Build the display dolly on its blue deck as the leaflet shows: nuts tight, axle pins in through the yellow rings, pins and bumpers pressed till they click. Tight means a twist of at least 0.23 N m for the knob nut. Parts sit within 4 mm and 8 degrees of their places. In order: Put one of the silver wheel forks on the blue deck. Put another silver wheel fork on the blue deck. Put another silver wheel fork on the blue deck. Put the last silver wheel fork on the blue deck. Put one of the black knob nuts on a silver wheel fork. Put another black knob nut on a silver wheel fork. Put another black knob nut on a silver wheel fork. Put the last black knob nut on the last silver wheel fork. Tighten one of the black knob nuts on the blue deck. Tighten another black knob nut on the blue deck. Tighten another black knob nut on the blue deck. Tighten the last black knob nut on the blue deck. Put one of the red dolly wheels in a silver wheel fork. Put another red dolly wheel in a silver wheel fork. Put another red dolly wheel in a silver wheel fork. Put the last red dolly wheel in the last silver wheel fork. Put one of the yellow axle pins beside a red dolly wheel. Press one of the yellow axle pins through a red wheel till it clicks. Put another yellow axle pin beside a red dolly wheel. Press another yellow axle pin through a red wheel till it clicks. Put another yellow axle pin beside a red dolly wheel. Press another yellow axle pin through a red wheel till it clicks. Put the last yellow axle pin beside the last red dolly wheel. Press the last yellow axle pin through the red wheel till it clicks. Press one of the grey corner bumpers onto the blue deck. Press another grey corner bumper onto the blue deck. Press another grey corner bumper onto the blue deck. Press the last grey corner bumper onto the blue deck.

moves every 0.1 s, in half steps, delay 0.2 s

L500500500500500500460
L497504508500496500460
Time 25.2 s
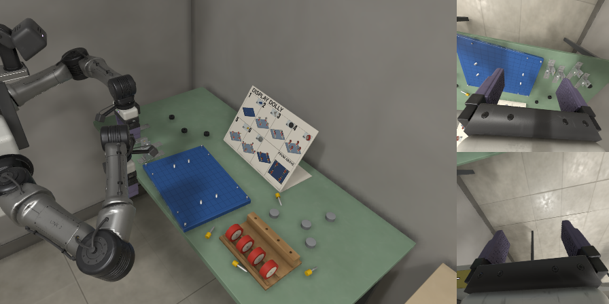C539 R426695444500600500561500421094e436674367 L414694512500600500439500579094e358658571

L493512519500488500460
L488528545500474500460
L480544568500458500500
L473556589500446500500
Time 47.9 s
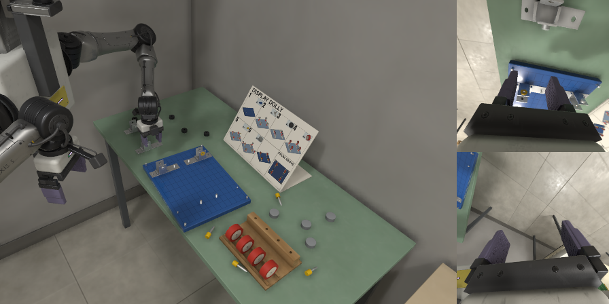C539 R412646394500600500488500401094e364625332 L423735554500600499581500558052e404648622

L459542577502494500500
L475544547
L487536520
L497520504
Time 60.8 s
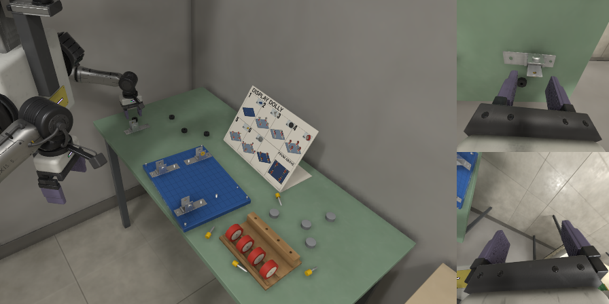C539 R411646394500600500488500401094e364625332 L394742607501600500413501451052e313682603

hold
hold
hold
hold
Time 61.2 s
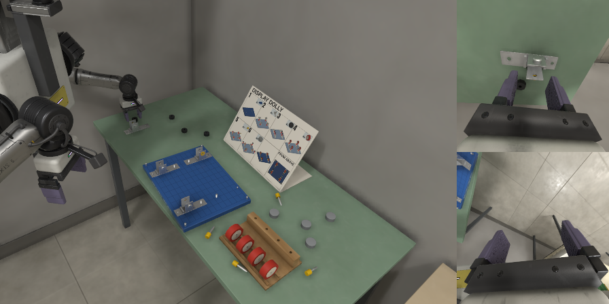C539 R411646394500600500488500401094e364625332 L393745608501600500414501450052e313684602

L500500498
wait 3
L501510494500494500500
L502522488500490502500e505512493
L502532488500490502500e507514493
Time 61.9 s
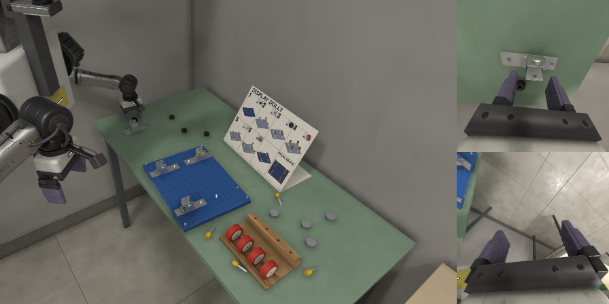C539 R411646394500600500488500401094e364625332 L393745607501600500413500450052e313684602

L501536494502492500500
L498534498
L498528498
L500516500
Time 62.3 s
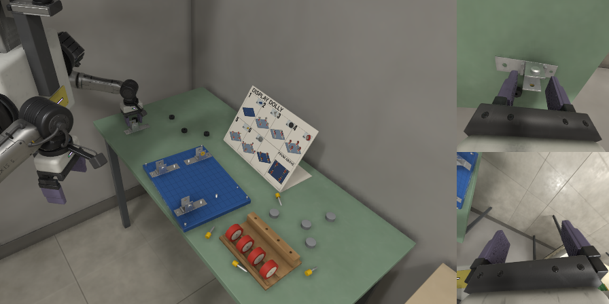C539 R412646394500600500488500401094e364625332 L394751605500600500417500444052e314687600

hold
hold
L500500500500500500460
L500500500500500500460
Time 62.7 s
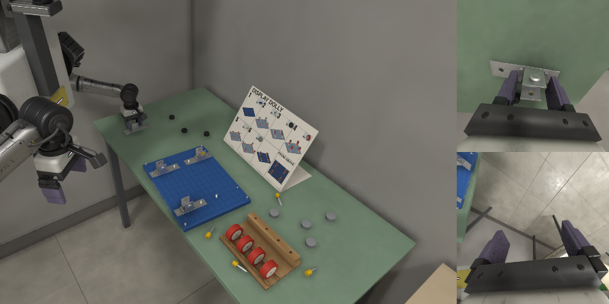C539 R411646394500600500488500401094e364625332 L394755605500600501417500444052e315689598

L500500500500500500460
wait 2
L500500500500500500460
L500500500500500500464
hold
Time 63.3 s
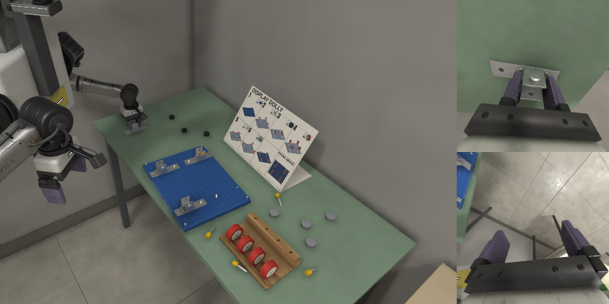C539 R411646394500600500488500401094e364625332 L394755605500600501417500444036e315689598

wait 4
L500498502
hold
hold
hold
L500484500
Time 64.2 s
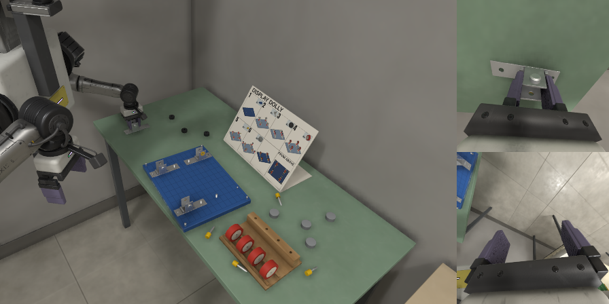C539 R411646394500600500488500401094e364625332 L393755605500600501417500444034e315689599

L505466495500504500500
L520452474500520500500
L539448451500538500500
L559458425500556500500e560490549
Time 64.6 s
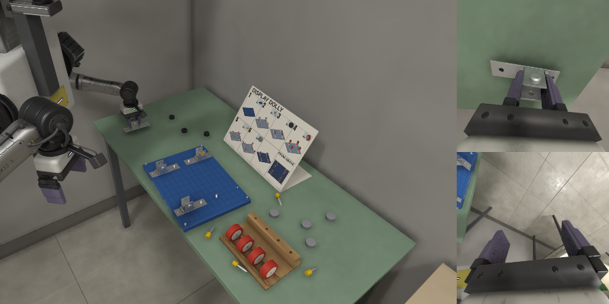C539 R411646394500600500488500401094e364625332 L394751604500600501416500446034e314688599

L571472409498566500500
L576482404498572500500
L574486401500574500500
L574488401500576500500
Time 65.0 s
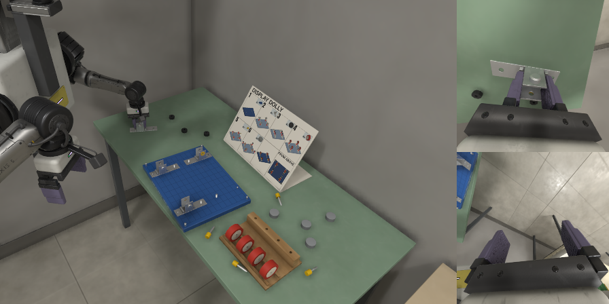C539 R411646394500600500488500401094e364625332 L407743588500600501401500486034e326686608

L576488402498576500500
L580490404498574500500
L582490404498574500500
L586488407500572500500
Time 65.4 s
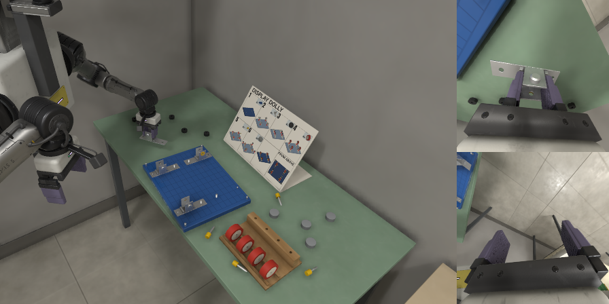C539 R411646394500600500488500401094e364625332 L423740567500600501409500541034e352690613

L589488411500572500500
L593488416498572500500
L594490418498572500500
L598490423500570500500
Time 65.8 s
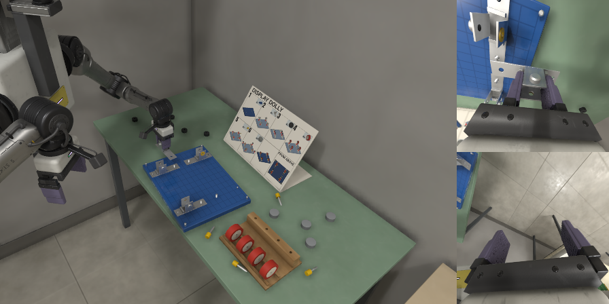C539 R411646394500600500488500401094e364625332 L441738547500600501443499582034e378698604

L599488425500568500500
L601488429498568498500
L602488432498568498500
L604490436498566500500
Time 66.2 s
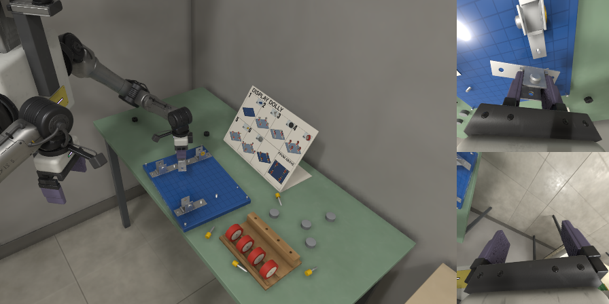C539 R411646394500600500488500401094e364625332 L462736531500600500492500600034e402700590

L606488434500566500500
L604488434500566498500
L604490436498568498500
L604498436498566498500
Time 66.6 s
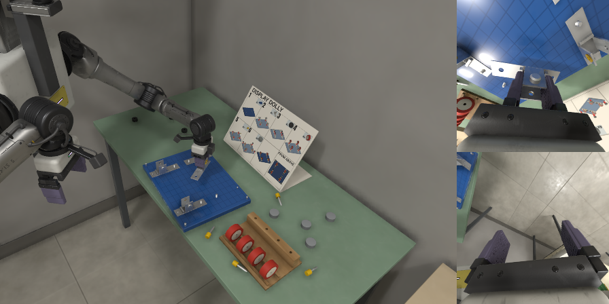C539 R411646394500600500488500401094e364625332 L485734516500600500541500591034e422694574

L599508439498562498500
L576528450500550498500
L551544467500534500500
L524546485500516500500
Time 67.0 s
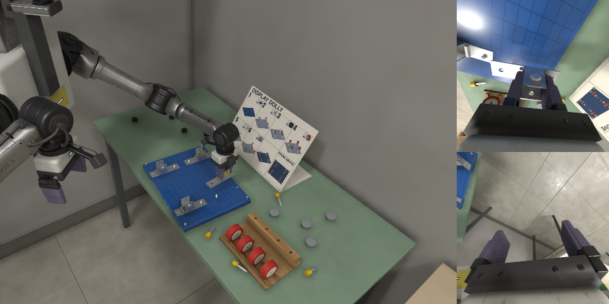C539 R412646394500600500488500401094e364625332 L506735503500600499578501562034e438684553

L506536497
L498522502
hold
hold
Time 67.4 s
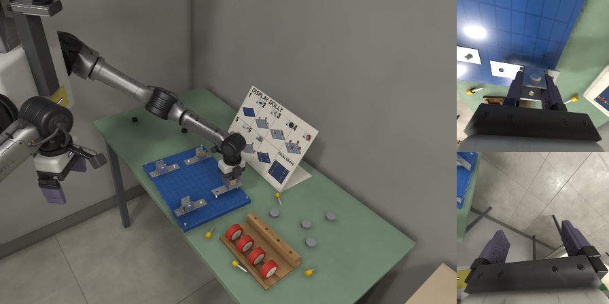C539 R411646394500600500488500401094e364625332 L511743500500600500585500553034e441680540

hold
L500508502498500500500
L500516502498502500500
L500520500
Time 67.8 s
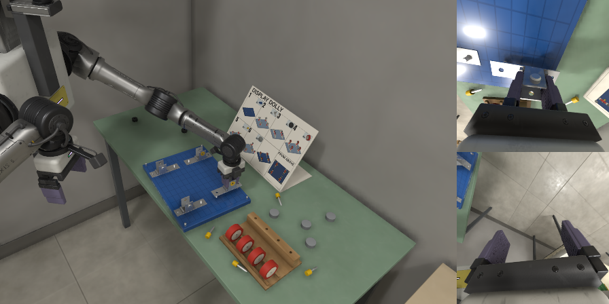C539 R411646394500600500488500401094e364625332 L511744500500600499585500553034e441680539

L500520498
L500518500
L500516500
L500510500
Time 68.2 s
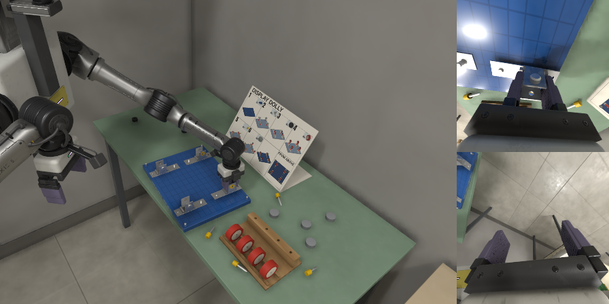C539 R411646394500600500488500401094e364625332 L511748500500600499585501553034e441681537

hold
hold
L500502500500500500514
hold
hold
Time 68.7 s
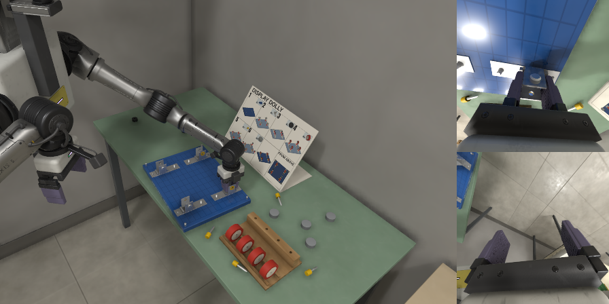C539 R411646394500600500488500401094e364625332 L511750500500600499585500553034e440681536

hold
hold
hold
L500498500
L500484500
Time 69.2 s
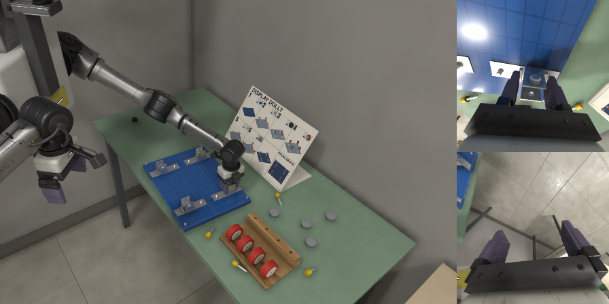C539 R411646394500600500488500401094e364625332 L511750500500600499585500553048e440681536

L500468502
L498450514
L492440531500498500497
L483452564
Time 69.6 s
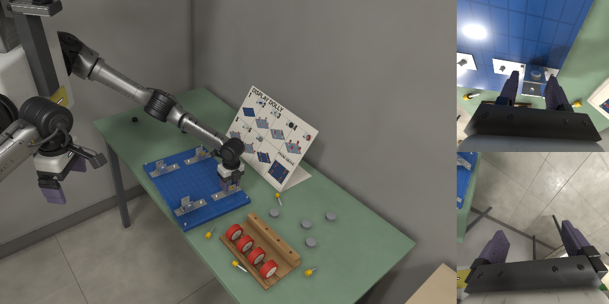C539 R411646394500600500488500401094e364625332 L511747500500600499585500553048e441681538

L472472597500498502500
L468490615500496502500e468510615
L468502617e463506608
L470508617500498500500e458504597
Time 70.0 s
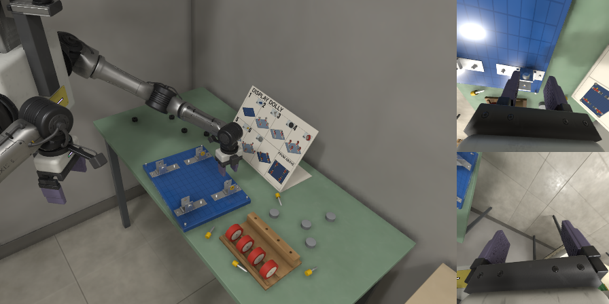C539 R412646394500600500488500401094e364625332 L507737513501600499584500554045e438683556

L468508615500496500500e455500591
L468508615500496502500
L470510617500496502500
L470508615
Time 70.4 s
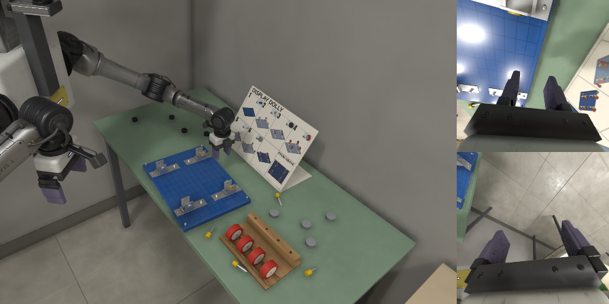C539 R411646394500600500488500401094e364625332 L501737538501600499583500556045e429684578

L468508615500498500500
L468508615502496500500
L470510615
L470512615500496500500
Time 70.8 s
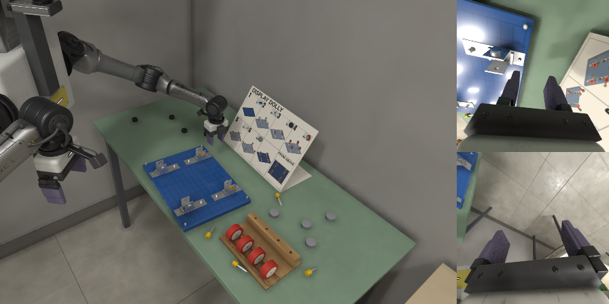C539 R411646394500600500488500401094e364625332 L494739563500600499582500558045e419682595

L470516613
L471528603500498500500
L476540587502498500500
L484540554
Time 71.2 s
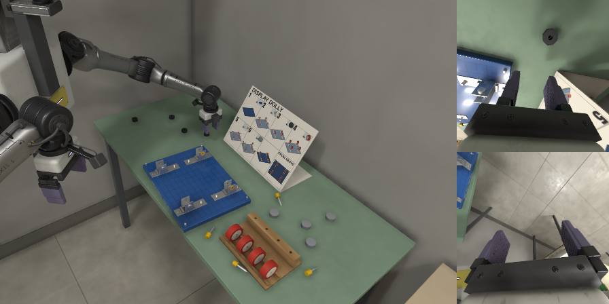C539 R411646394500600500488500401094e364625332 L487742588500600499580500560045e409678606

L493532523500498500500
L499520506
hold
hold
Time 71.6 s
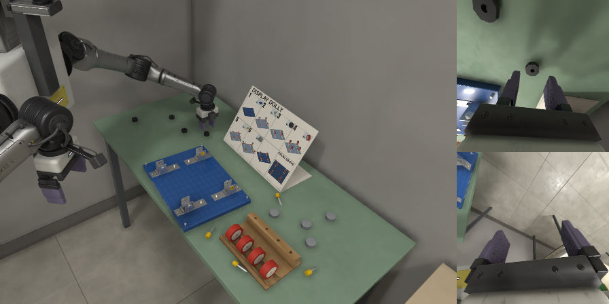C539 R411646394500600500488500401094e364625332 L484750601500600499579500561045e406679608

hold
L500504500500488500500
L498510500500476500500
L498522500500468500500
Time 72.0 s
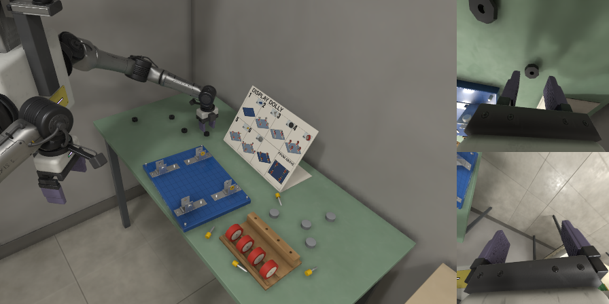C539 R411646394500600500488500401094e364625332 L484751601500600500577500564045e406679607

L498532500500464500500
L498534498500476500500
L500530498502492500460
L500518500502500500460
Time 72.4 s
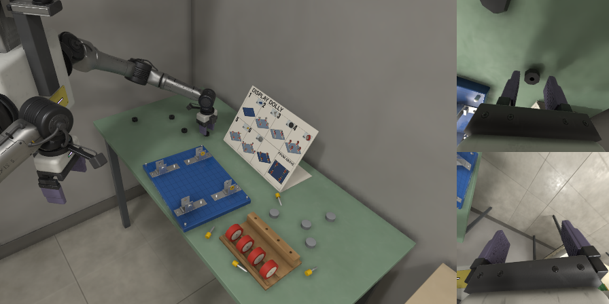C539 R411646394500600500488500401094e364625332 L483756601500600499562500578045e406681606

L500506500500500500460
hold
L500500500500500500463
hold
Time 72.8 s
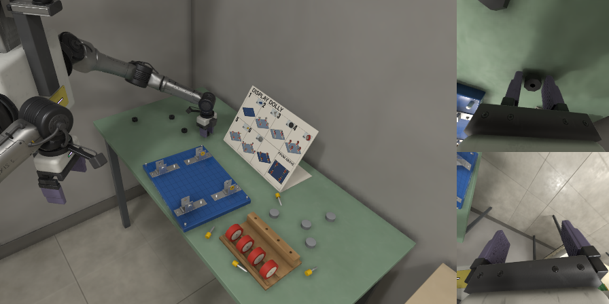C539 R411646394500600500488500401094e364625332 L483759601500600500561500579032e407683604

hold
hold
L500482500
L501458496
L504428484500502500500
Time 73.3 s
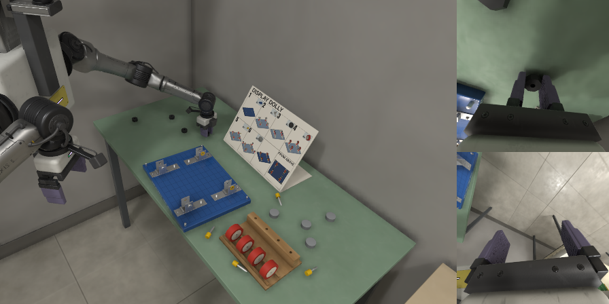C539 R411646394500600500488500401094e364625332 L483759601500600500561500579027e407683604

L505408462500504500500e498462530
L510414429500506500500
L514434399498510502500
L517464377498512502500
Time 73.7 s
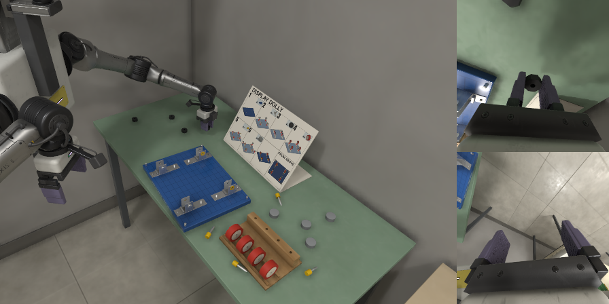C539 R411646394500600500488500401094e364625332 L484745597501600501562499578027e406678609

L518486371500512500500
L518496369500512500500
L518498369500512500500
L518500369500512500500
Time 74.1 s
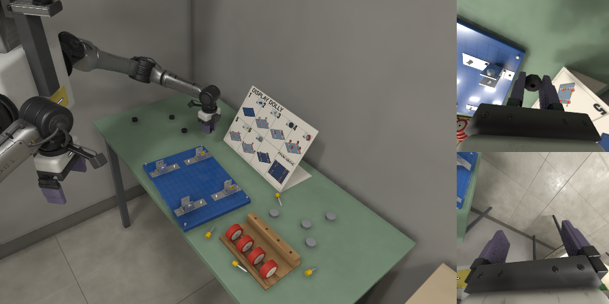C539 R411646394500600500488500401094e364625332 L487736573500600500568500573027e412679603

L518500369500512500500
L518500369498512500500
L518500369498512500500
L518500369500512500500
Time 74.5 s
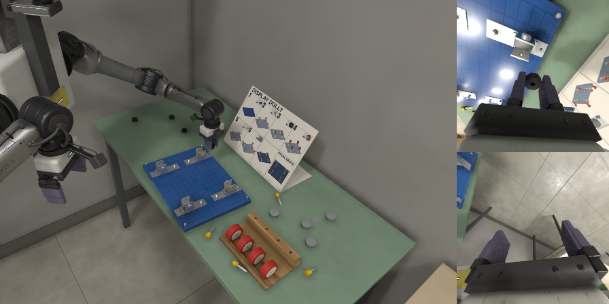C539 R411646394500600500488500401094e365625332 L491736545500600500575500567027e422685588

L518502371500512500500
L518506371500514500500
L517514375500512498500
L515532395500510498500
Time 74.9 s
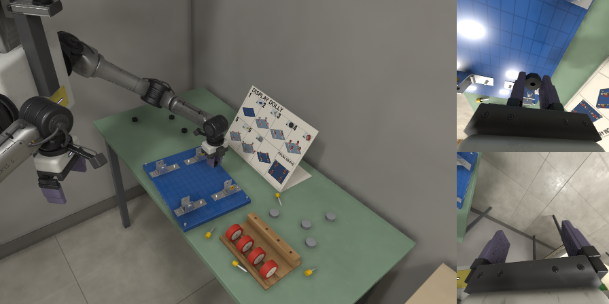C539 R411646394500600500488500401094e365625332 L495736516500600500580500560027e431687568

L509548420500508500500
L504548458
L502538488
L501522504
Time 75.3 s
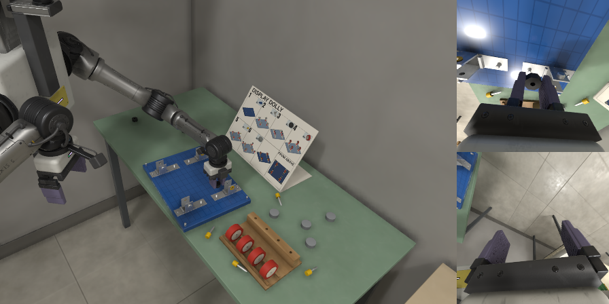C539 R411646394500600500488500401094e364625332 L498742493500600500585500553027e436687546

hold
L500500500
hold
hold
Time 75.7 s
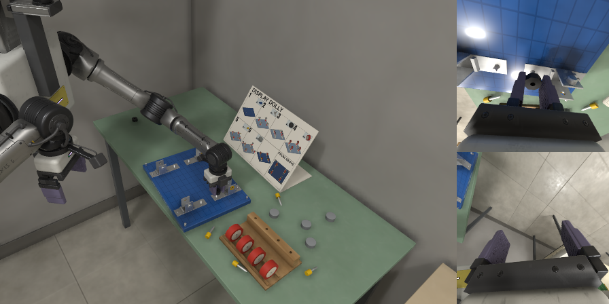C539 R412646394500600500488500401094e364625332 L498747492500600500585500553027e436688543

L500506502
L500512500
L498516500
L498514500
